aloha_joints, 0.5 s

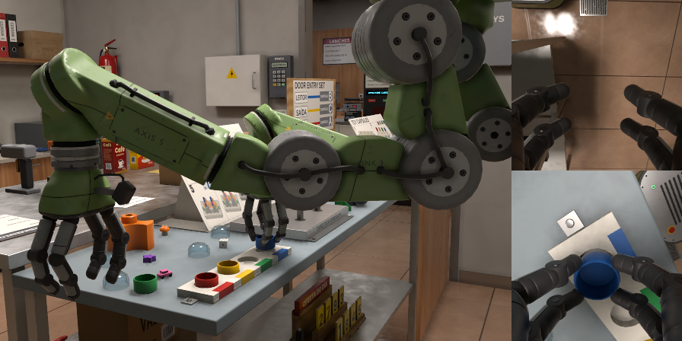R joints -7 -27 87 48 127 139 -16, 468 -147 910, 0 0 -100, -87 50 0, 26, tips 19 -21 146, 18 21 146, -18 21 146, -18 -21 146. L joints 31 -14 92 40 108 161 -13, 443 414 996, 0 0 -100, 1 100 0, 49, tips 18 32 146, 18 -32 146, -18 -32 146, -18 32 146. Torso joints 715. Base. Camera -87 897 1241, 48 -87 -15, -88 -48 -2
[0.539, -0.240, 1.603, 0.691, 1.892, 2.811, -0.223, 0.39, 0.018, 0.032, 0.146, 0.018, -0.032, 0.146, -0.018, -0.032, 0.146, -0.018, 0.032, 0.146, -0.128, -0.471, 1.527, 0.835, 2.216, 2.421, -0.274, 0.21, 0.019, -0.021, 0.146, 0.018, 0.021, 0.146, -0.018, 0.021, 0.146, -0.018, -0.021, 0.146, 0.715, 0.000, 0.000, 0.000]

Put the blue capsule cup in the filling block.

[0.539, -0.240, 1.603, 0.691, 1.892, 2.811, -0.223, 0.39, 0.018, 0.032, 0.146, 0.018, -0.033, 0.146, -0.018, -0.033, 0.146, -0.018, 0.032, 0.146, -0.129, -0.464, 1.474, 0.859, 2.248, 2.376, -0.242, 0.22, 0.019, -0.022, 0.146, 0.018, 0.023, 0.146, -0.018, 0.022, 0.146, -0.018, -0.022, 0.146, 0.715, 0.000, 0.000, 0.000]
